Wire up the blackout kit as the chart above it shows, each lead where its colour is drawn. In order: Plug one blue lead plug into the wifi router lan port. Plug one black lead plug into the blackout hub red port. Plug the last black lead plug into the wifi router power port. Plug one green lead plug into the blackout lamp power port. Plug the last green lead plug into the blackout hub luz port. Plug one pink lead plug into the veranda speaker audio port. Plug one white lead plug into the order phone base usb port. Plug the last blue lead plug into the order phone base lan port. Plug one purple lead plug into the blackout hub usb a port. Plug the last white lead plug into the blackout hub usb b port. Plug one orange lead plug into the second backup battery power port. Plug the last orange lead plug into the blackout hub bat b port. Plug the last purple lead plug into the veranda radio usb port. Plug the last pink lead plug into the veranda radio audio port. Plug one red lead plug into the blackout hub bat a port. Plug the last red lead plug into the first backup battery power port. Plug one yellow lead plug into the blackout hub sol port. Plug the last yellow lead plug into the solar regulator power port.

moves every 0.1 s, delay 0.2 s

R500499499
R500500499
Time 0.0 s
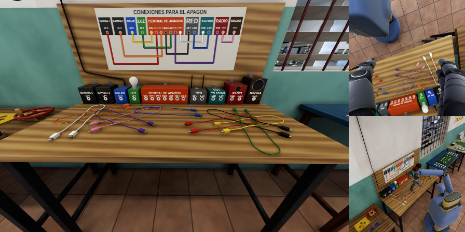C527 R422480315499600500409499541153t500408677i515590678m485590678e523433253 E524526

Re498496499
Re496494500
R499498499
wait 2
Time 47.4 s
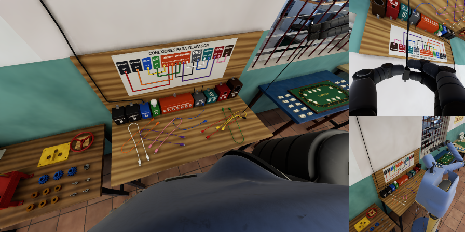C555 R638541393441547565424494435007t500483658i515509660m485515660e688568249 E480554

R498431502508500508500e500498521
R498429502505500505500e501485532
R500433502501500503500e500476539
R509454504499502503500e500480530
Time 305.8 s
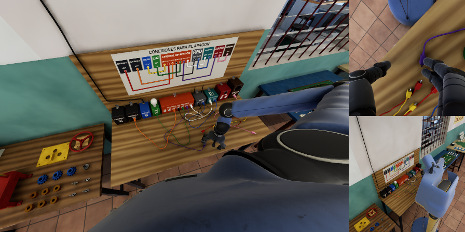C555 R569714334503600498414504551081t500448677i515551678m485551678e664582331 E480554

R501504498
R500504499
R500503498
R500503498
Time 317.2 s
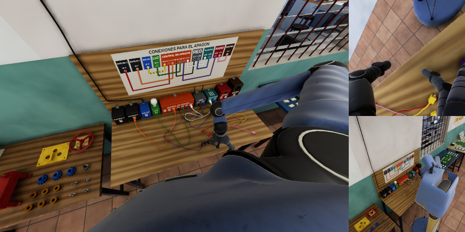C555 R582711326529594482419534548120t500448677i515630652m485551678e650577351 E480554

R503499497i500498502
R504499497i500496505
R504499497i500495505
R504499497
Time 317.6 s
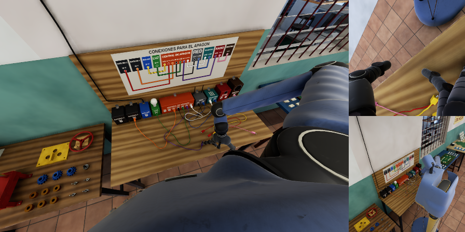C555 R584711325529594482419534548120t500448677i515631651m485551678e651577349 E480554

R503500497i500500499
R503501498
R502501498
R502501498i500504496
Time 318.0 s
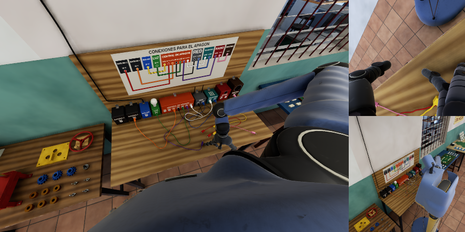C555 R586711325529594482419534548117t500448677i515624658m485551678e652576348 E480554

R501501498
R501500498
hold
Ri500504496
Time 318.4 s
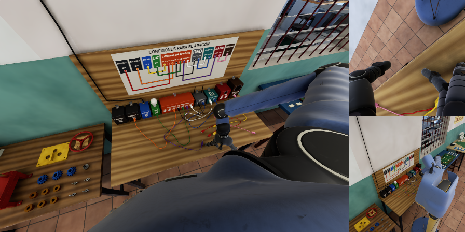C555 R587712324530594482419534548117t500448677i515624658m485551678e653577347 E480554

hold
Ri500504496
R499498499i500504496
R498493500i500504496
R496488501
R490488503
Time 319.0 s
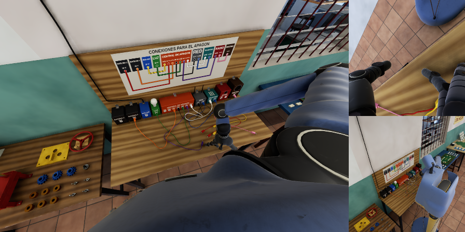C555 R587712324529594482419534548118t500448677i515625656m485551678e653576347 E480554

R485492504e491498511
R483497504e485497517
R485500504i500502498e485495517
R491503502e491497510
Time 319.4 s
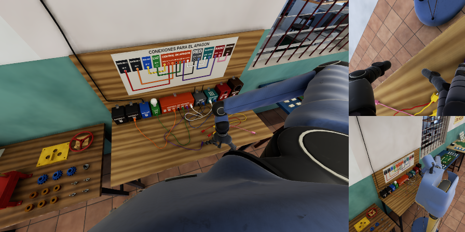C555 R582708326529594482419534548118t500448677i515626655m485551678e648575352 E480554

R497505500e498500502
R500504498
R500502498
R499501498i500504496
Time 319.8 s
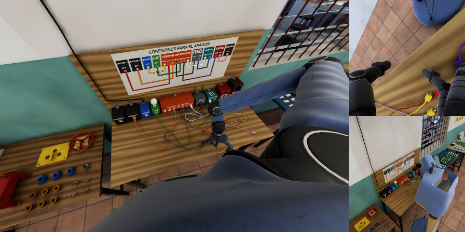C555 R580710327530594482420534548118t500448677i515627655m485551678e645575355 E480554

Ri500504496
Ri500504496
hold
hold
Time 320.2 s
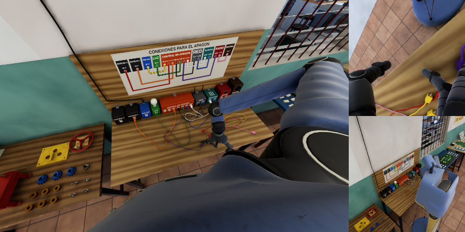C555 R579711327529594483419534548120t500448677i515631651m485551678e645575355 E480554

Ri500501499
hold
R498499500i500499500
R496499500i500497503
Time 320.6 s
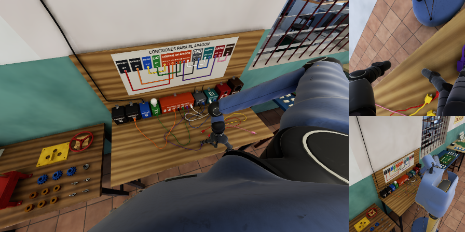C555 R579711327529594482419534548121t500448677i515632650m485551678e645575355 E480554

R496499500i500494506
R496499500i500494506
hold
R498500499i500494506
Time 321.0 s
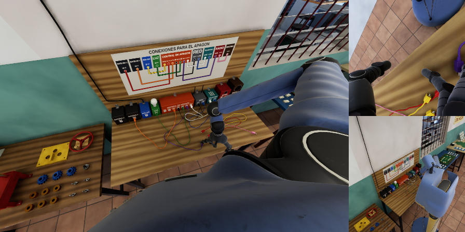C555 R578711327529594482419534548119t500448677i515629653m485551678e644576356 E480554

hold
hold
Ri500497503
Ri500502498
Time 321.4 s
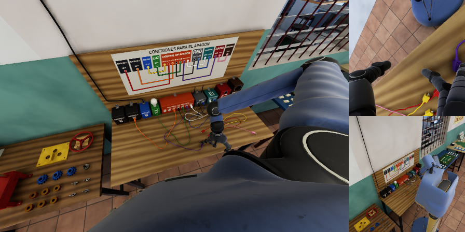C555 R578711328528594483419533549118t500448677i515626656m485551678e644576356 E480554

R500499498t500485500i500476516m500497500
R500493498t500491500i500453523m500488489
R499485499500499499500i500454521m500488488
R493485501501497501500t500500499m500487485
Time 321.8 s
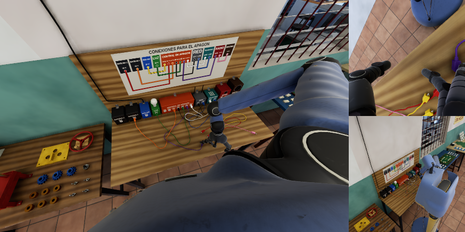C555 R578710327528594483419533549114t500439677i515605671m485545675e645575356 E480554

R486489503502495503500t500499500i500485501m500489491
R482495504503494505500t500500499i500488500m500490495
R481499505503493506500t500504500i500489500m500491499
R481501505503493507500t500509500i500488500
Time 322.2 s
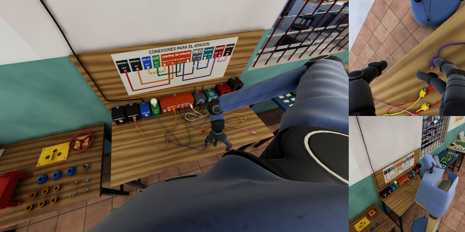C555 R574705329526596486416529545092t500438677i515575678m485531661e644574356 E480554

R480501505503493507500t500511500i500488500m500496500e505498496
R481501505503493507500t500511498i500488500e505498495
R481501505503493507500t500512491i500488500e508499493
R481501505503493508500t500512486i500488499e510499490
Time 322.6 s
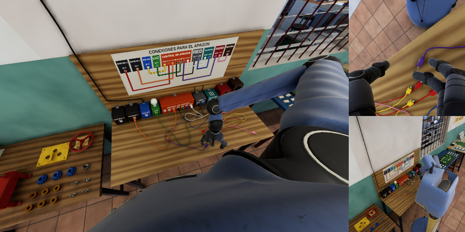C555 R564707332517598493408518535069t500450676i515558678m485523660e644574357 E480554

R481501505503493508500t500512485i500488494e510500489
R481501506503493508500t500510490i500488488
R481502505502494508500i500487484
R485506503501495506500t500504499i500489488
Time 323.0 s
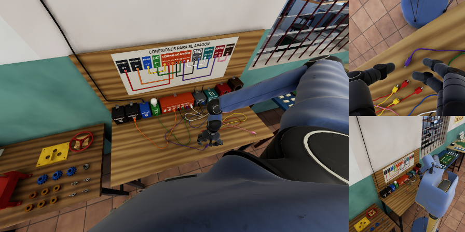C555 R557707335508600498404508527047t500464661i515544674m485523660e646575355 E480554

R489509502501496504500t500503500i500490494
R494507501501498503500t500503501i500491499
Rt500504501i500495500
R499499499t500505501i500495500
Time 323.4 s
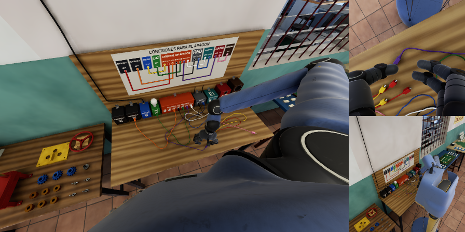C555 R551711337501600500402501520034t500470658i515529660m485523660e647576354 E480554

Rt500503499i500500499m500498499
R500500498500501500500t500502500i500497500m500499500
R507505495500513500500t500501499i500498499m500498499
R514511491500526500500t500501500i500498500m500501500
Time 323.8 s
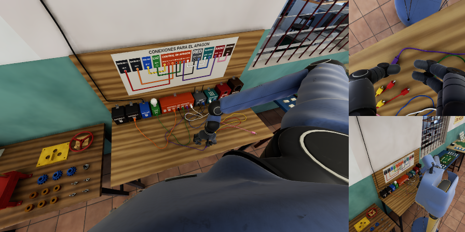C555 R551711337500600500402500521026t500475658i515525660m485522660e647577353 E480554

R517515490500529500500m500501500e517501482
R514516491500524500500
R507516495500514500500
R502515497500505500500
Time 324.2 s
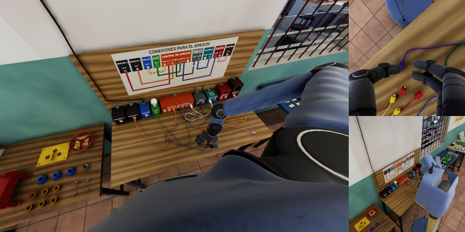C555 R558718334500600500417500555025t500476659i515523660m485522660e652578348 E480554

R499512499
R499510499
hold
R500501499
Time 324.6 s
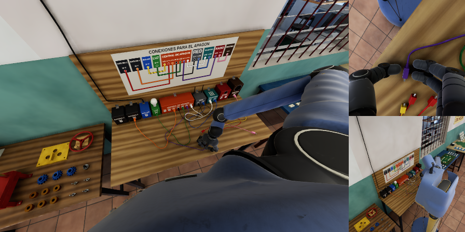C555 R558724333500600500419500559024t500476658i515522659m485522659e651581348 E480554

hold
Rt500500501i500500501m500500501
Rt500503501i500497501m500498501
Rt500504501i500496501m500496501
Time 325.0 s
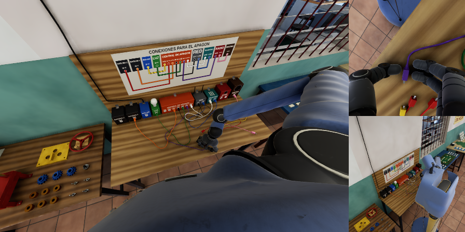C555 R558724334500600500419500559024t500476658i515522660m485522659e651581348 E480554

Rt500504500i500495500
Rt500503500i500495500m500495500
Rt500503500i500495500m500495500
Ri500496501
Rt500503501i500496501m500496501
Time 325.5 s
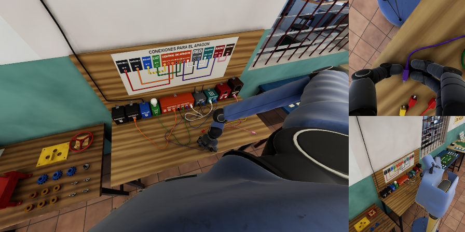C555 R558724334500600500419500559014t500481658i515517660m485518659e652581348 E480554

Rt500503501i500496501m500496501
Rt500499501i500495501m500499501
Rt500498500i500495500m500501500
R500502498i500494500
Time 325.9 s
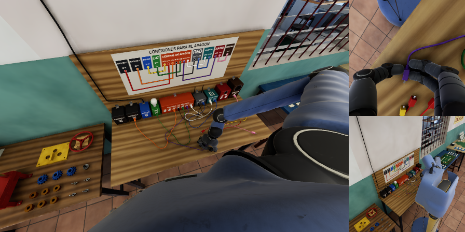C555 R558724334500600500419500559008t500483659i515513660m485514660e652581348 E480554

Rt500502499i500499499m500499499
Rt500507498i500497498m500495499
Rt500511495i500494496m500492496
Rt500511495i500492496m500491496
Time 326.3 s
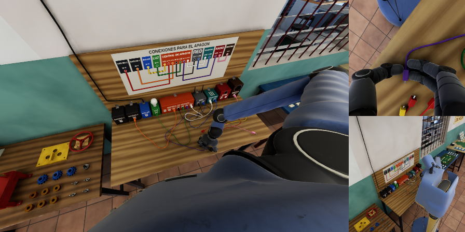C555 R558724333500600500419500559008t500482658i515510660m485514659e652581347 E480554

hold
hold
R500493499500500501500
R500486499500500504500
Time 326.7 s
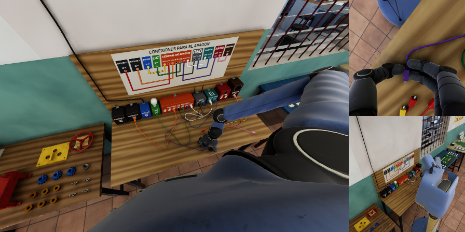C555 R558724333500600500419500559005t500484657i515510659m485513659e652581348 E480554

R501484500499501510500t500508496i500493497m500492497
R501486502498503515500t500507497m500493498
R502488503498504518500t500508496m500492497
R502490504498504520500t500510495i500492496m500491496
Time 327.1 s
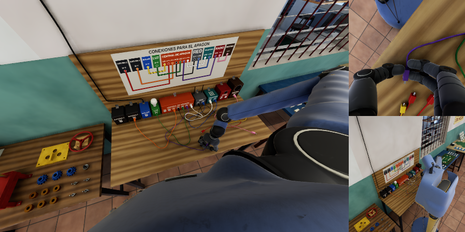C555 R559719333490600499420493560005t500484658i515510660m485513660e663574335 E480554

R502491504498505521500i500491495
R502491505499506521500m500491495
R502492504499506521500
R502492503499507521500
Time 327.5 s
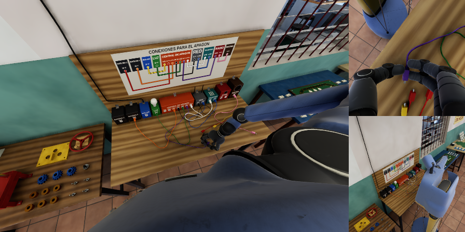C555 R558716336464593497429475566005t500484658i515510660m485513660e674567317 E480554

R502493502498508521500
R503495502498509521500
R504496501498509520500
R504498501498510520500
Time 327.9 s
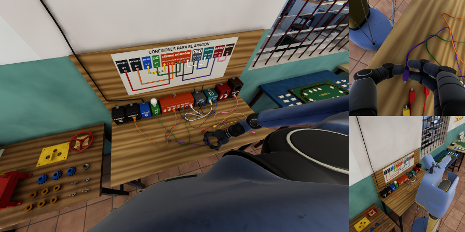C555 R559713338436577501449457575005t500484658i515510660m485513660e679562308 E480554

R504500500498511519500
R505502499498512518500
R506505498498512518500
R506507497498512517500
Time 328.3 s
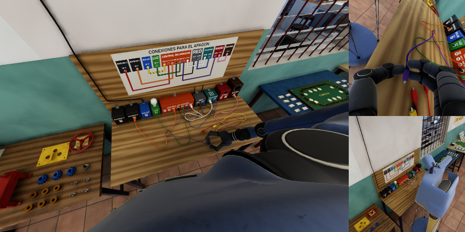C555 R560712338420560508471450581005t500484658i515510660m485513660e678564308 E480554

R505507496499510514500
R504505496499508511500
hold
R500500498500502502500
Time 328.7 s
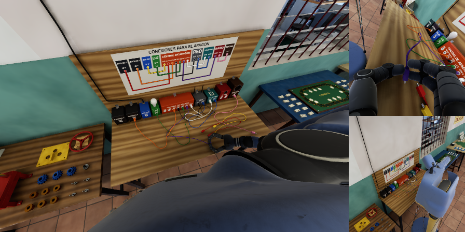C555 R562715338411542519494448586005t500484658i515510660m485513660e675573313 E480554

Rt500509495i500492496m500492496
Rt500507497i500494497m500493497
hold
Rt500505497i500496497m500495497
